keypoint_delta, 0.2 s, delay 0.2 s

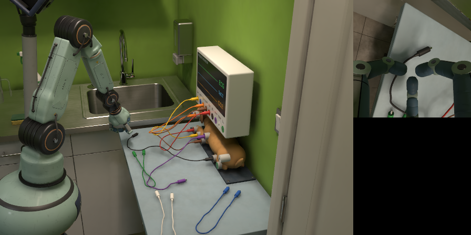R -240 831 1621, 21 88 43, 96 -27 7, 15, tips 0 -17 130, 12 7 129, -12 8 129. Camera 887, 0 43 90, 100 1 0

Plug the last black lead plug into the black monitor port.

R480514499519486523536478506t500497503i505503504m495502504
